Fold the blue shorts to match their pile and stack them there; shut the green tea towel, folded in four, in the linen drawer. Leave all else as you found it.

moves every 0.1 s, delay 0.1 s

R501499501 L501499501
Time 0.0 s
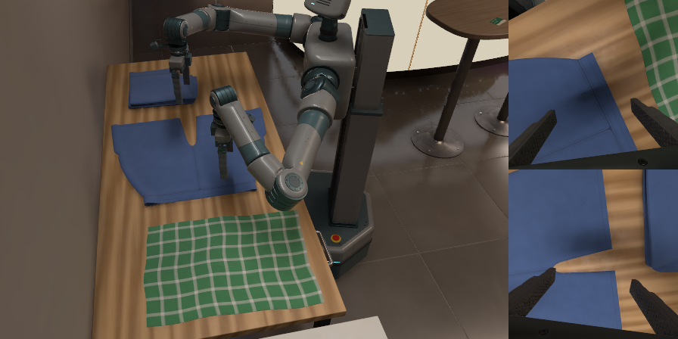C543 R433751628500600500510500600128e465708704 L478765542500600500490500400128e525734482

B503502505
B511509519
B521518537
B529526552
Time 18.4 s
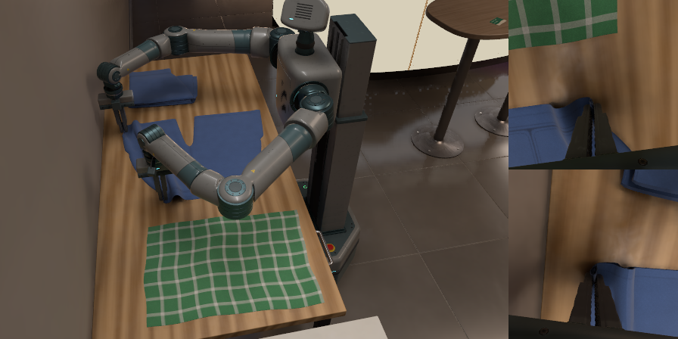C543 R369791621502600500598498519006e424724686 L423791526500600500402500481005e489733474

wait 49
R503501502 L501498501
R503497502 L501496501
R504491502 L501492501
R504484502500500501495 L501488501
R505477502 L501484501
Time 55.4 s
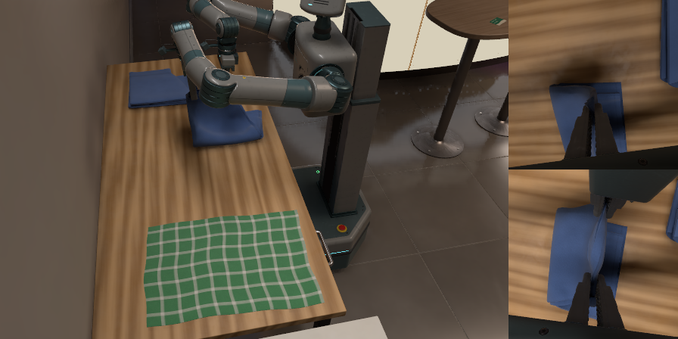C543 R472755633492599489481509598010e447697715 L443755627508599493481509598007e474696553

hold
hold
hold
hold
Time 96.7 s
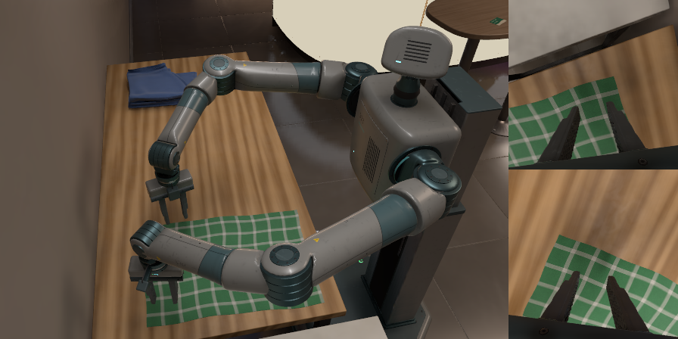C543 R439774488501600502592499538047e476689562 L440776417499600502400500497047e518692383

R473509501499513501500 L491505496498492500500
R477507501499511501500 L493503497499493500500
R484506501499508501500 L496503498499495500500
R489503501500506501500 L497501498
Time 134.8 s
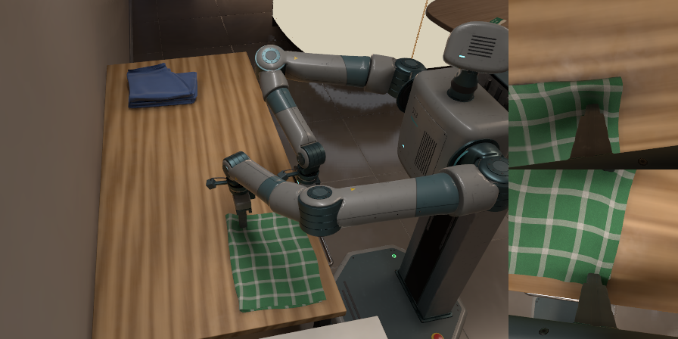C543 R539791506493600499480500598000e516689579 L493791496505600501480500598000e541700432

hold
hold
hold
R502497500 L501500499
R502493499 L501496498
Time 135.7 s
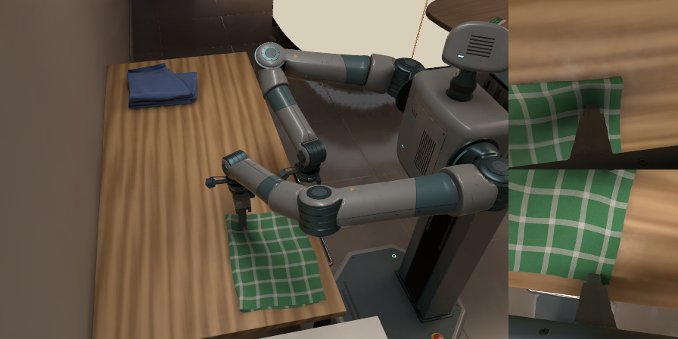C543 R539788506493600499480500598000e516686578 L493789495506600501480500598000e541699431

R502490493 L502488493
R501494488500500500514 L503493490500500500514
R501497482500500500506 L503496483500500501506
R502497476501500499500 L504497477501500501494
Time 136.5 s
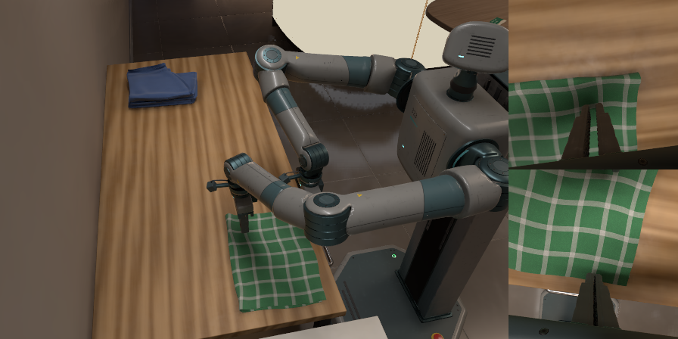C543 R540783492495600500480499598002e515684563 L494784483504600501480500598011e544694417

R503498452 L506498455
R503498449501500499518 L506498452501500501505
R503498447 L506498450
R503498446501500499505 L506498449501500501505
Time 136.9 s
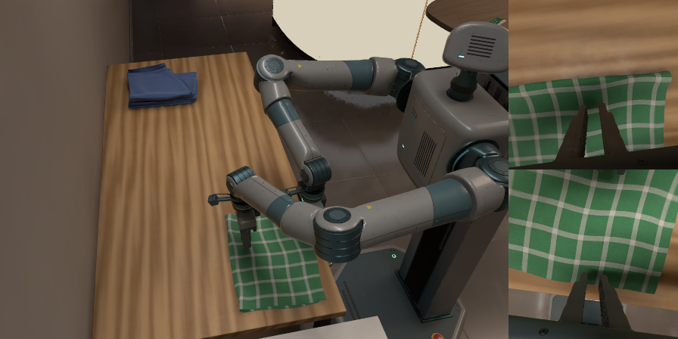C543 R541783476496600501480498598020e517685547 L496783467503600502480499598020e550693402

R504498445 L507498450e519497465
R504498446500500499505 L507498450500500501505
R504498447 L506498451
R503498449500500499504e516507455 L506497452500500501504
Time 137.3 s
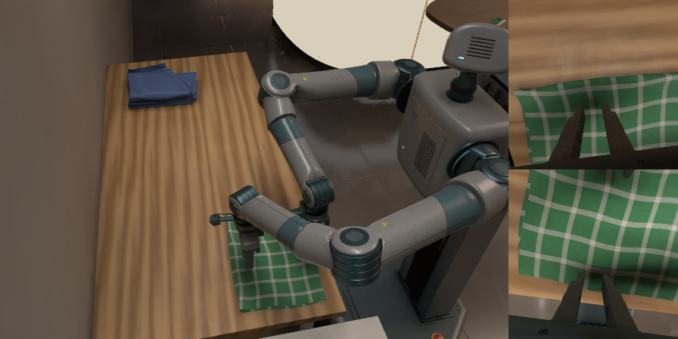C543 R541783459497600502480497598030e520687534 L497783451502600503480498598030e555692392

R503498451 L505498455
R503498454500500500503 L505498457500500501503
R503499459500500500500 L505499461
R502499463 L504498465500500501500
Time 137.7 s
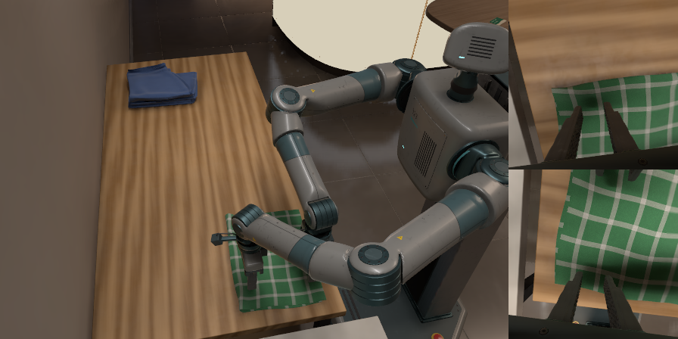C543 R542782441498600503480497598037e526689519 L499782435501600503480497598037e563692382

R502499469500500499500 L504498471
R502499474500500499503 L503499477500500501503
R502499481 L503499483
R501499488 L502499489
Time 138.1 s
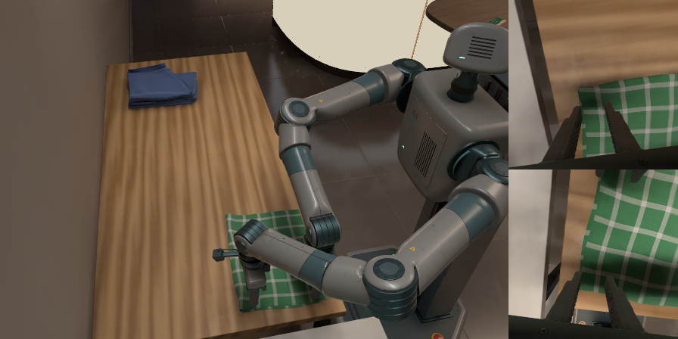C543 R543782428500600504480496598040e532693507 L500782423500600504480496598040e569692374

R501499494
L501499499
hold
hold
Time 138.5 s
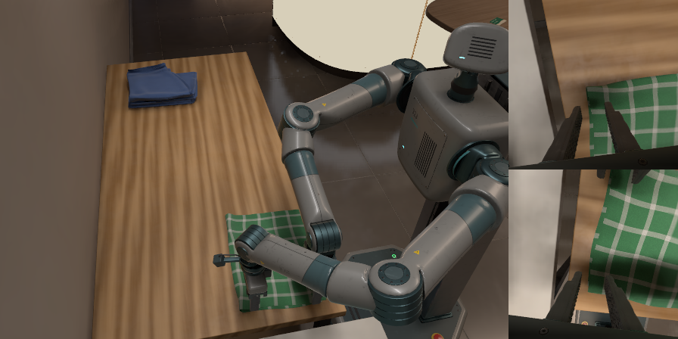C543 R543782426500600504480496598040e533693505 L500782421499600504480496598040e570692373

R501502502 L501502501e497500503
R502506503 L500506502
R502512504 L499512503
R502516505501500501500 L498516504501500500500
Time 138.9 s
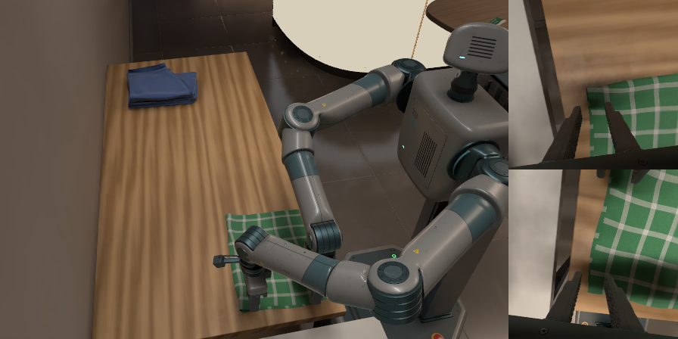C543 R543784426500600504480496598040e533693505 L500784421500600504480496598040e570692374

R502517505 L498517503
R502515504 L499515502
R502512502 L500511502
R501509502 L501509502500500501500
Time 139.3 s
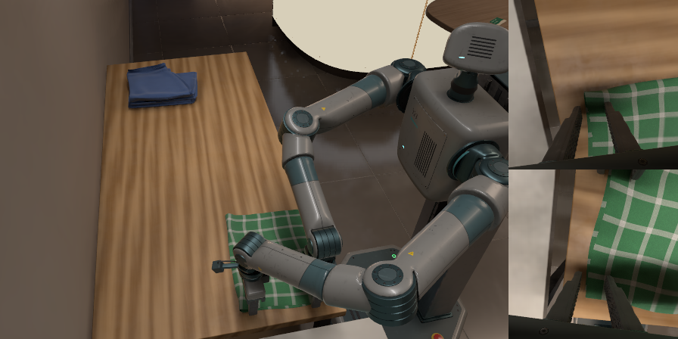C543 R543790427499600505480495598040e533697505 L499790421500600505480495598040e568696375

R501506502 L501506501
R501505501 L501505501
R501503501 L500503501
R501504501 L500504501
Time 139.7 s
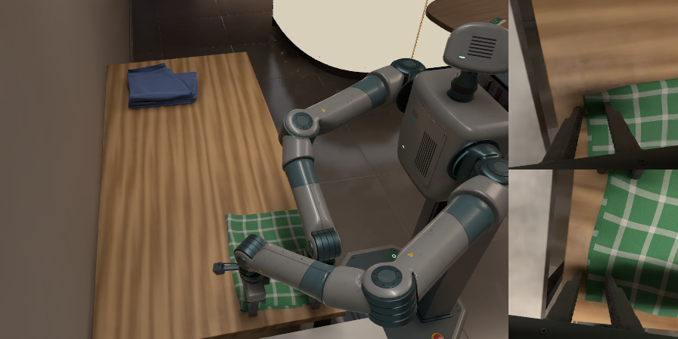C543 R543792427499600505480495598040e534698505 L499792422499600505480495598040e568697375

R500504502
R500504503501500500497 L500504502501500500497
L500503503
R500504504502500500495 L500503505502500500494
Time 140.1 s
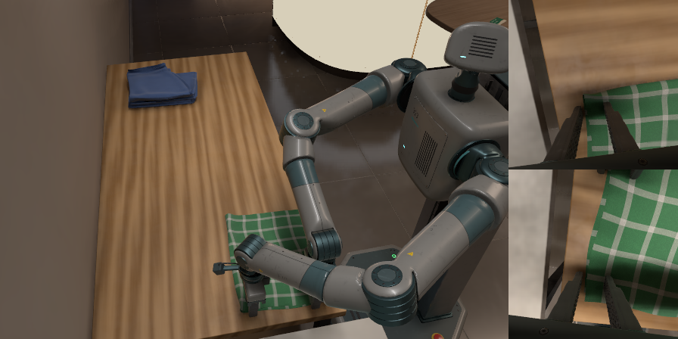C543 R543792427499600505480495598037e534699505 L500792421499600504480496598037e568698375

R500504505 L500503506
R500504506502500500490 L500503507503500501490
R500503507502500500490 L499503508503500501490
R500503506502500500497 L500503506503500501497
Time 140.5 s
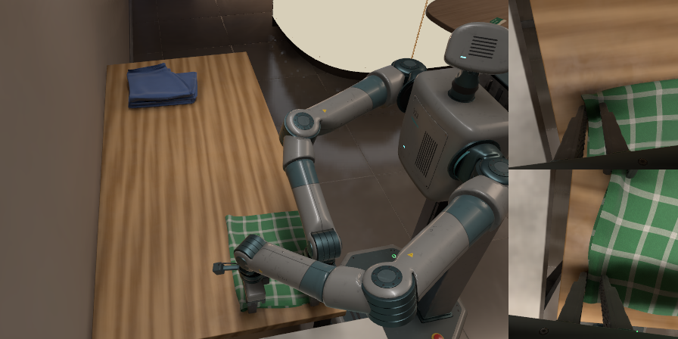C543 R543792428499600506481494598023e534699505 L499792422499600506480494598023e568698375

R499503507 L500503507
R499503508502500501490 L500503507502500500490
R499503507502500501500 L499503508502500500490
R500503505502500501496 L500503506502500500496
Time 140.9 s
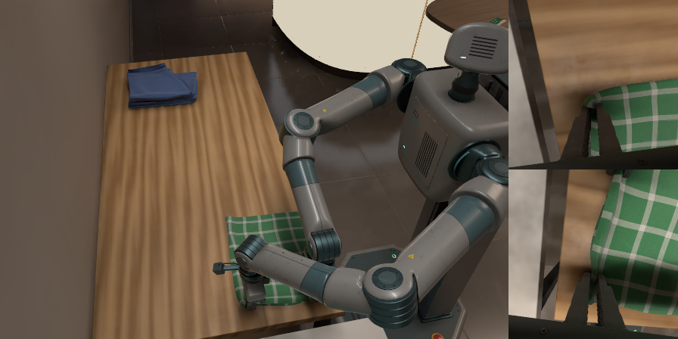C543 R543792429499600508481492598012e534698505 L499792423499600507480492598012e568698375

R500503504 L500503505
R500503504 L500503504502500500495
R500503505501500500500 L500503505502500500494
L500503505501500500495
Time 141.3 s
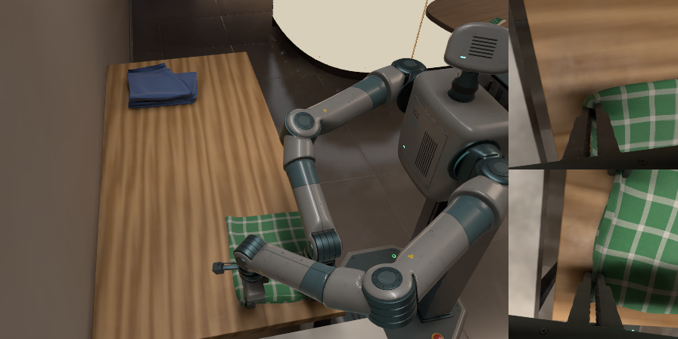C543 R543792430498600509481491598008e534698504 L499792424498600509480491598009e568699375

R500503505
R500503504501499500500
hold
hold
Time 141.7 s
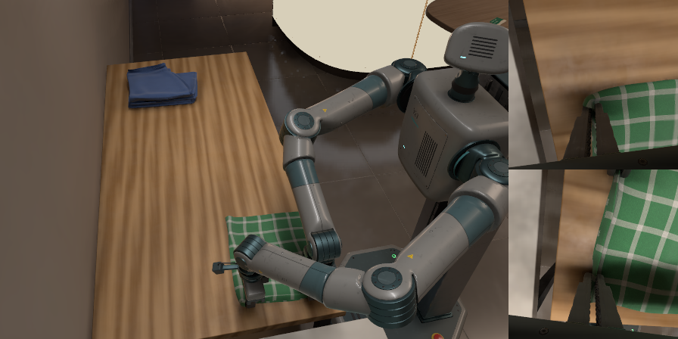C543 R543792431498599510480490598008e534698504 L499792425498600509480491597008e568699375

hold
R501500504 L500499504
R500496505 L500495506e497496503
R500489507499500500500 L500488507
R500481508498500499500 L500481508499500500500
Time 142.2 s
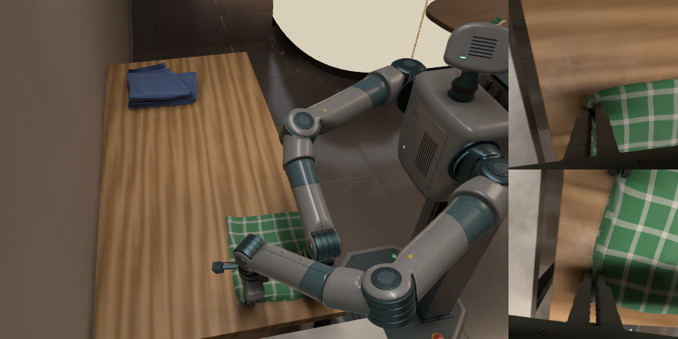C543 R542791431498599510480489597008e534698505 L499791425499600510480490597008e568699375

R500475510497500499500 L499475510498500500500
R500473511 L499472511497500500500
R499474512497500499500 L498474512497500500500
R499476512497500499500 L498476512497500500500
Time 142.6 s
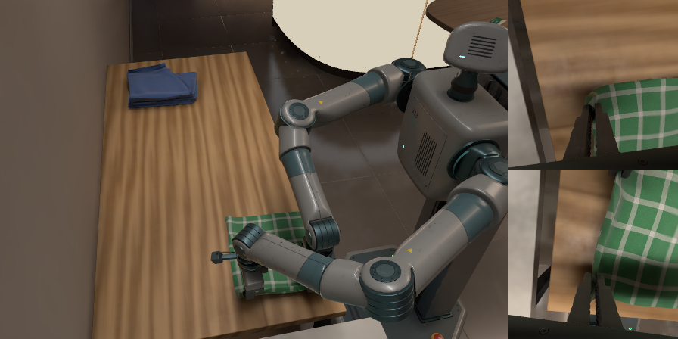C543 R542784434498600508480492598008e530692510 L498784428499600508480492598008e567694377

R498479513496500499500 L498479513496500499500
R499481514496500499500 L498481514496500499500
R499482517495500499500 L498482517495500499500
R498483519495500499500 L498483518494500499500e484485522
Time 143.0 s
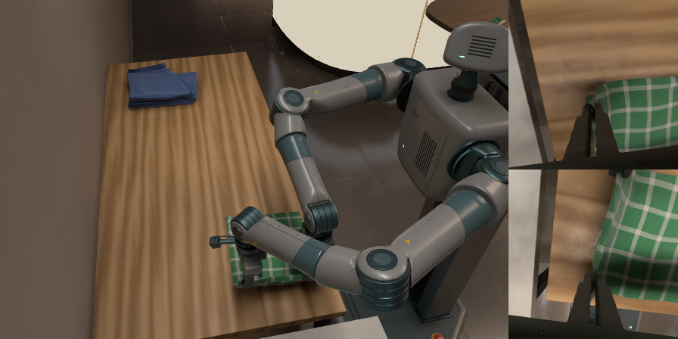C543 R541776439499600503480497598008e526686519 L497776433500600503480497598008e563689381

R498484520494500498500 L498484520493500499500e483484525
R498485520494500498500 L498484520493500499500e483488525
R499486519494500498500 L498486519493500499500e484491525
R499488517494500498500 L498487518494500499500
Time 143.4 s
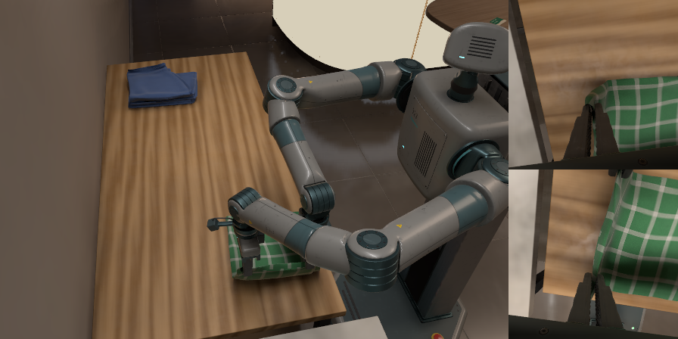C543 R540772444501600496480504598008e522684527 L496772438501600496480504598008e559684387

R500491514 L499491514496500499500
R500493510497500499500 L500493510497500499500
hold
hold
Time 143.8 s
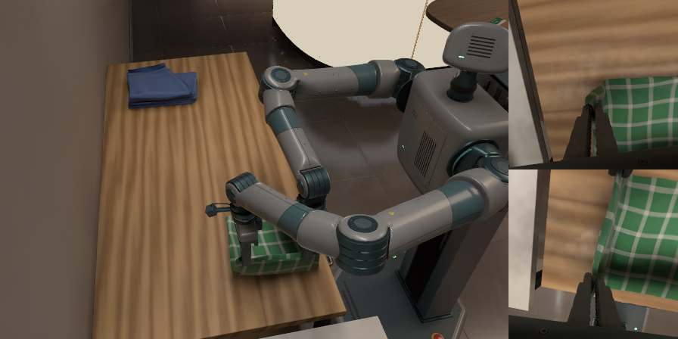C543 R540768449502600491480509598008e520683536 L496768443502600491480510597008e555682393

hold
L500499501
hold
R501499502
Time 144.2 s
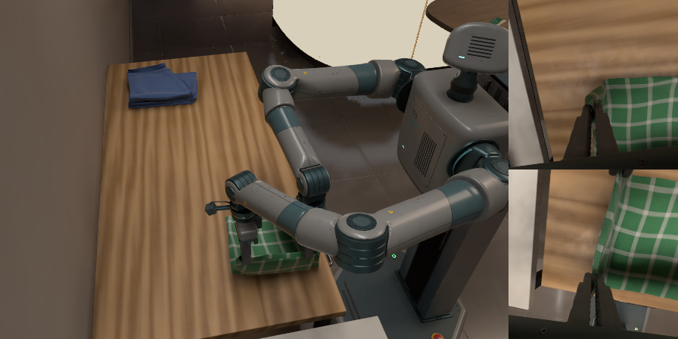C543 R540768449502600490480510597008e519683537 L496768444503599490480510597008e555681394

R501500502
hold
hold
R501499502
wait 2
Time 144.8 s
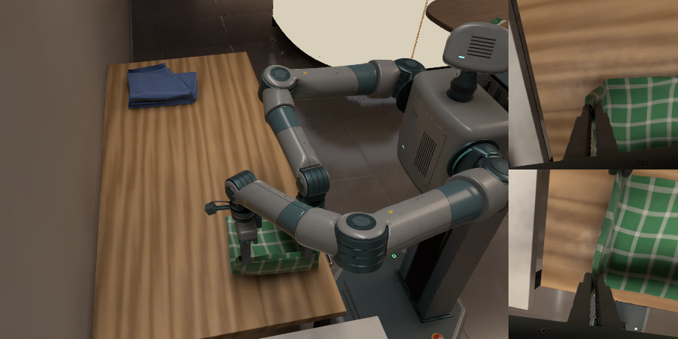C543 R540768450502600490480510598008e519683537 L496768444503599490480510597008e555681394

R501499501 B500496500
B500484500
B500468500
B500454500
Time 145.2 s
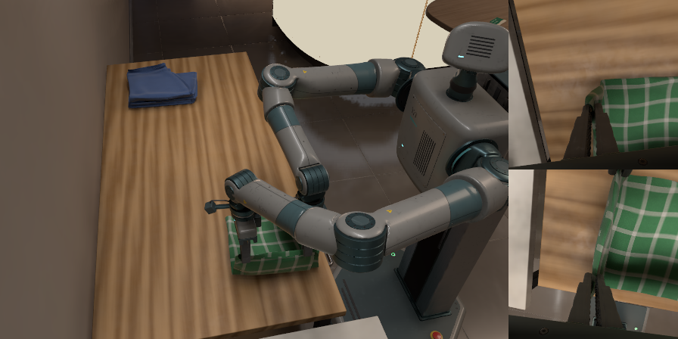C543 R539768453502600491480509598008e519683540 L495768447502600491480510597008e554681397

B500447500
B500447500
B500455500
R503500496500500500500 B500469500
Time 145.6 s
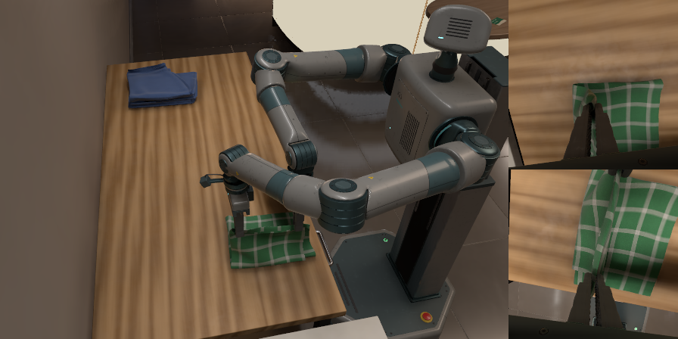C543 R534768476502599490480510597008e514683560 L490768471503599489480511597008e550681418

B500486500
hold
hold
hold
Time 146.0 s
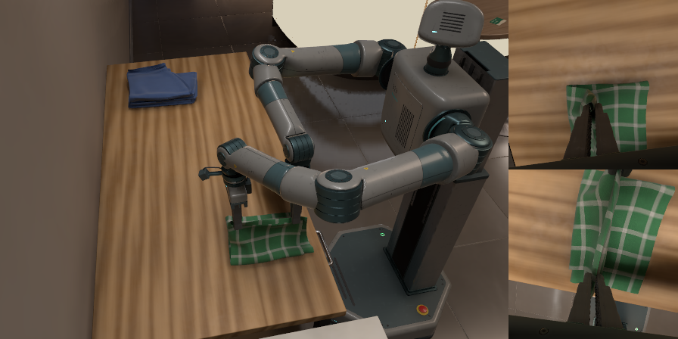C543 R533768481502599490480510597008e513683568 L489768475503599490480511597008e548681425

hold
hold
hold
hold
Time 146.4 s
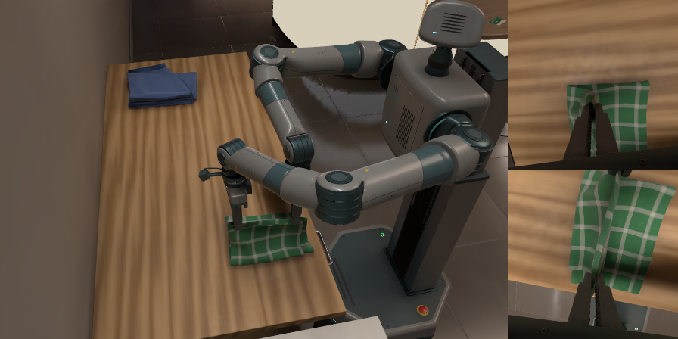C543 R533768481502599490480510598008e513683568 L489768475503599490480510597008e548681425

hold
R501500502499500500500 L501500502499500500500
R500501504497500499500 L501501505497500500500
R500503508494501499500 L500502508494501499500
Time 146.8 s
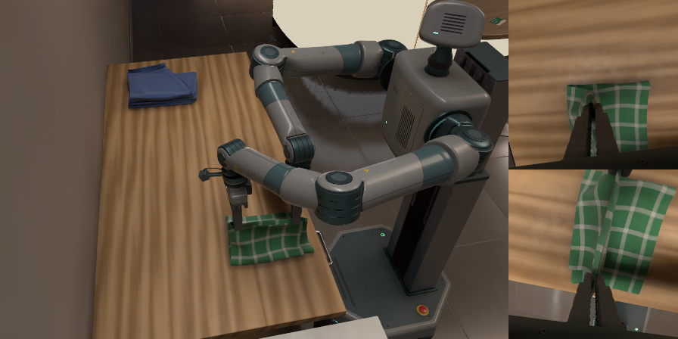C543 R533768481502599490480511597008e513683568 L489768475503599490480511597008e548681425

R500504510492501498500 L500504511492501498500
R500506512489501498500 L499506513489501498500
R501507513488501497500 L500507515488501498500
R500508515486501497500 L499508516486501497500
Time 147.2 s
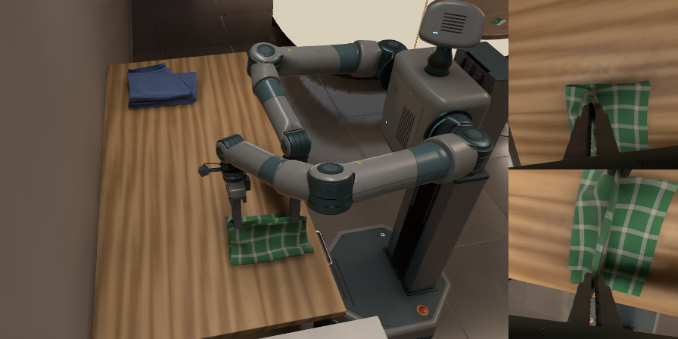C543 R533770484504598480482521596008e511686576 L489770478505598480481521596008e545682432

R500508516485501496500 L499508517485502497500
R500509516485501496500 L499509518485502497500
R500509516485501496500 L500509517485501497500
R501509515487501497500 L500509516487501497500
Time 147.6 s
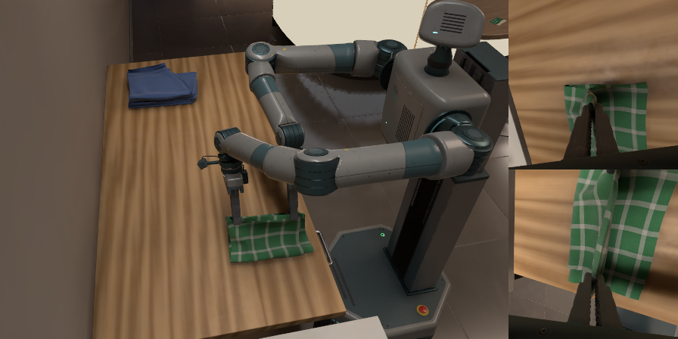C543 R532773489507593463484538591007e508694593 L488773484508593463484538591008e538683447

R501509513488500497500 L500508514488501498500
R501508511489500497500 L500508512489501498500
R500509510489500498500 L500509511489500498500
R501509511489500498500 L500510510489500498500e495514541
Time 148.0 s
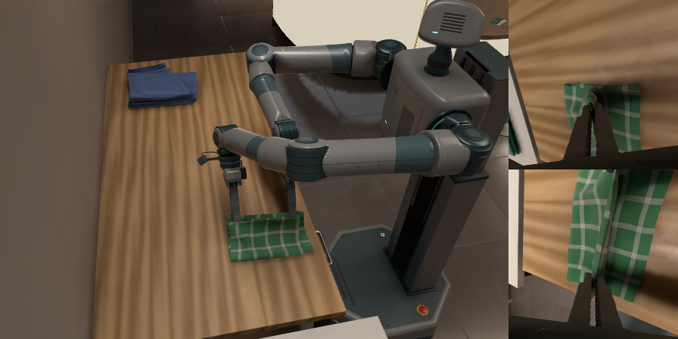C543 R532777493510586450486551585007e509703607 L488777489511586450486551585008e535687462

R501510511489500498500 L500510511489500499500
R501510511489500498500e510522533 L500509511489500499500
R501511511489500498500e511520531 L500510511490500498500
R501511510490500498500e511518529 L500511510490501498500
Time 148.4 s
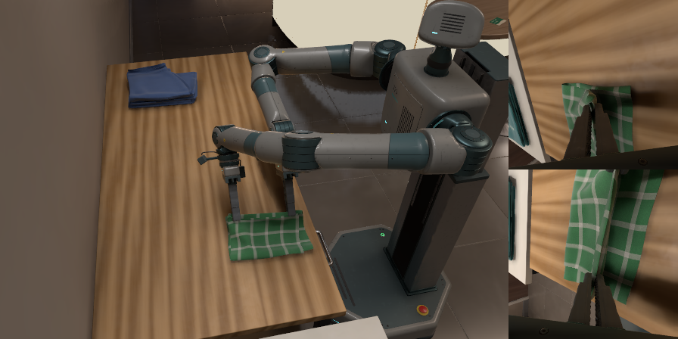C543 R532781498512577438488563576007e513712622 L488781493513577438488563576008e533694479

R501511510490500497500e512520528 L500511509490501498500
R501510509491500498500 L501510509491501499500
R501510508492500498500 L501508508491500499500
R501508507493500499500 L501507507493500499500
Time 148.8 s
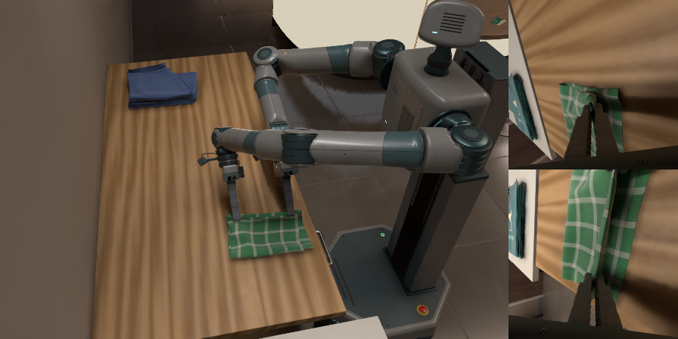C543 R532784501514570430489571570007e516718629 L488784496515570431490571570007e534700488

R501507506494500499500 L501506505494500499500
R501505504495500499500 L501504504496501500500
R502503502 L501502502497501500500
L501501501
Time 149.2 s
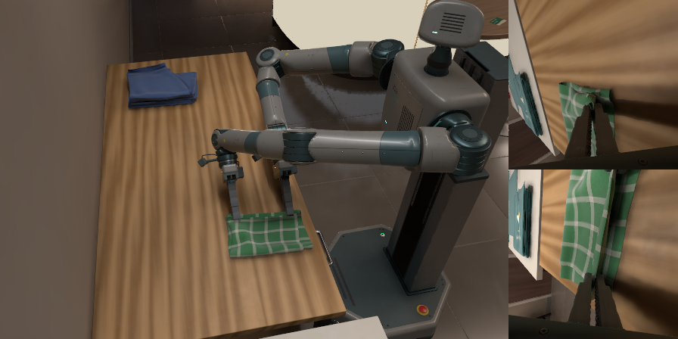C543 R531787503515565425490576564007e520722635 L487787498515565425490576564007e535706497

hold
hold
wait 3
R502499500 L501498500
R502498500501500500512 L501497500501500500512
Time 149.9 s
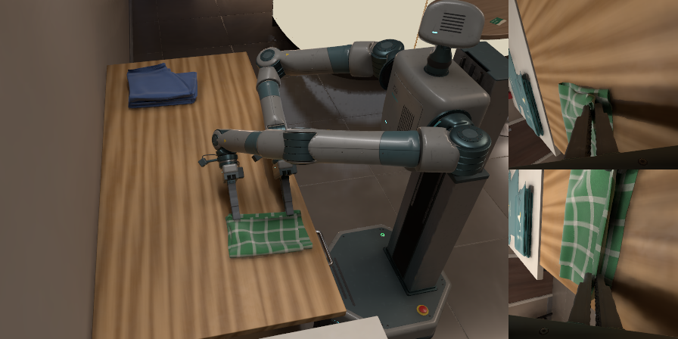C543 R531787503515565425490576564007e520722636 L487787498515564425491576564007e536707498

R502497501 L501496501502500501500
R501495501502500500509 L501495501503500501509
R501495502503500501500 L502495502503500501500
R500494502504500501500 L502494503504500501500
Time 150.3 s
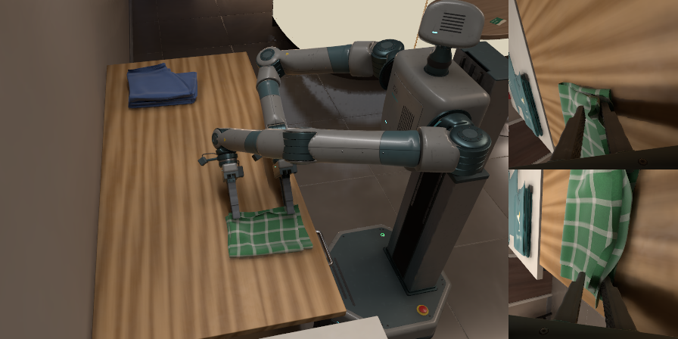C543 R532786504515565426490576565028e520721636 L487786499515566426490575565028e535705497

R500494504505500501500 L501494504505500501500
R500493506506500501504 L500492505506500501504
R500492509508500502500 L499492507507499501500
R499491510509500502500 L499491510508500502500
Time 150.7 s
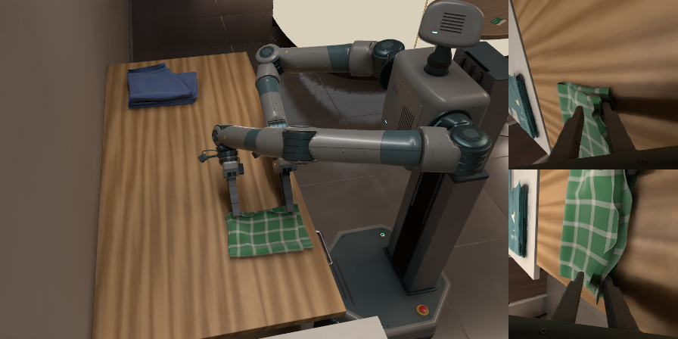C543 R531784506514570430490571569032e518717635 L487784501514570430489571570032e534701493

R499490511510500502500 L499490512510500502500
R499490511510500502503 L499489511510500502503
R499489510511500502500 L499489509511499502500
R500489507511499502500 L500489508511500502500
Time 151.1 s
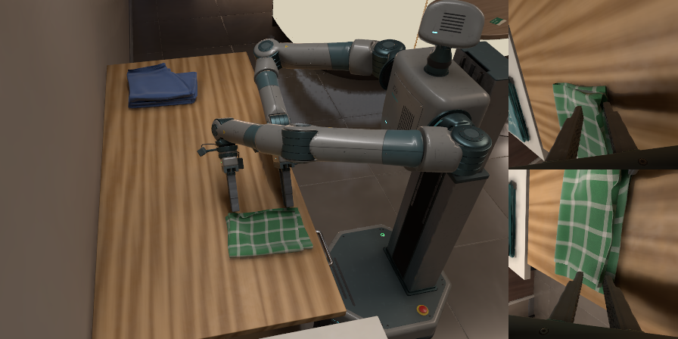C543 R530781509512577437488564576035e517712634 L486781504513577437488564576035e534697490

R500487504511499502500 L501487504512500503500
R501486500512500503500 L501486501512500503500e499481473
R502485498513500503500 L502485497513500503500
R503484495514500503503 L502483495514500502503
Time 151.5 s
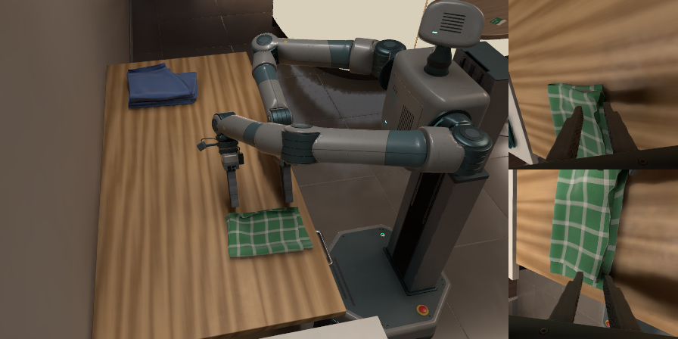C543 R530777511511585448487553584035e514704629 L486778506510585448486553584035e533692481

R502482494515500503500 L503482493515500502500
R503481492515500503500e492464455 L503481492515499503504
R503481491515500503500 L504481491515499503500
R503482491514500503500 L503481491514500503500
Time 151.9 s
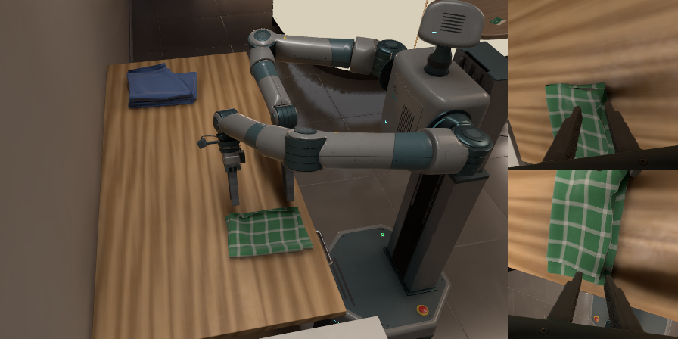C543 R530772509508593463485538591038e510693616 L486772505507593463485537592039e534685467

R503483492513500503500 L503483492513500502500e507490465
R503486493511500503500 L503486493511500502500
R502490495508500502500 L503489494508500501500
R502494496505500501500 L502493496505500501500
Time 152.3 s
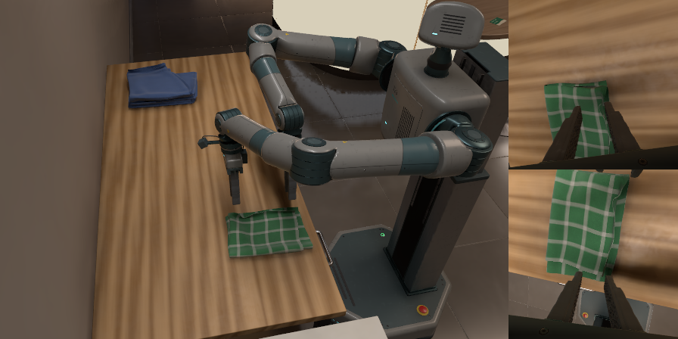C543 R531766507504597478484522596038e509682602 L487766502504597478484522596039e537681453

R501496498503500501500 L501495498
hold
L501498500501500500500
hold
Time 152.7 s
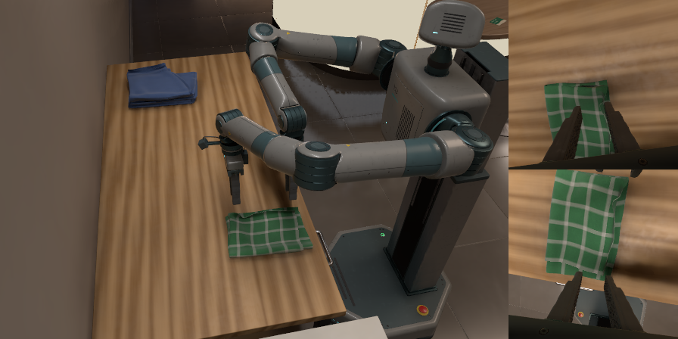C543 R531765506503599483484517597038e509679597 L487764500503598483484518597039e538680449

hold
hold
R501499500
hold
R501499499
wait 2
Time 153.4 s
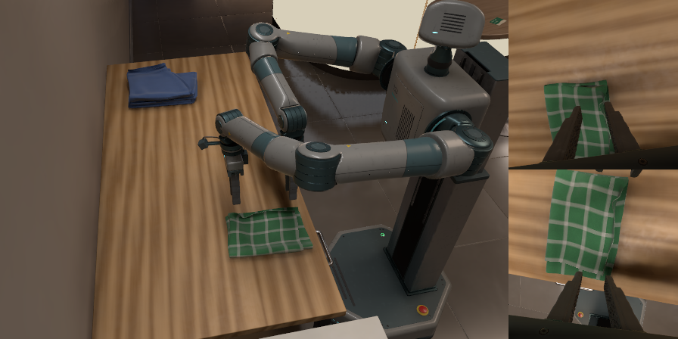C543 R531764506503599483484517597038e509679597 L487764500504599483484517597039e539680448

R501499500
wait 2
R502499499500501500500
R504499499500502500500
R507500497501505500500
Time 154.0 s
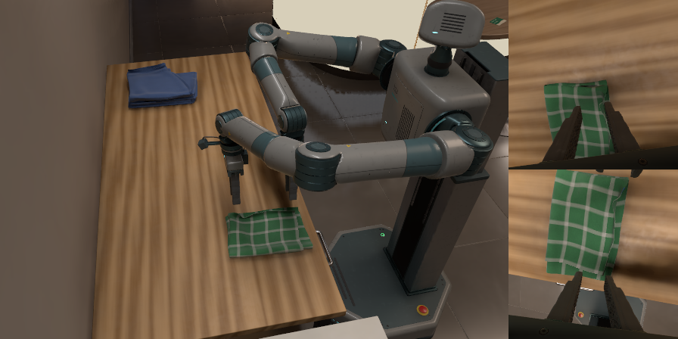C543 R531764505503599483485517597038e509679596 L487764500504599483484517597039e539680448

R510501496501507499500
R512502494501510499500
R514502494501512499500
R517503493502515500500
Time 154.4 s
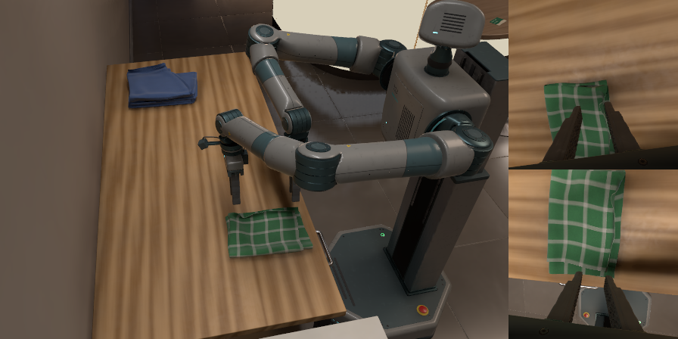C543 R534765504503599484494516598038e510679594 L487764500504599483484517597039e539680448

R519503492502517500500
R521503491502518500500
R521503490502519500500
R521504490502520500500
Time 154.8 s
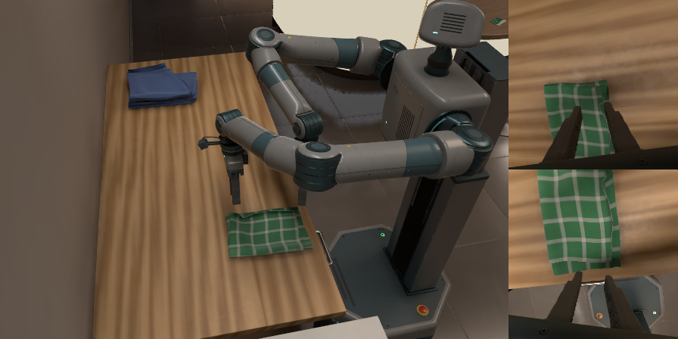C543 R540766501500599486513514598038e510678587 L487764500504599483484517597039e539680448

R522505490502521499500
R523505490502521499500
R522506490502521500500
R522506490501521500500
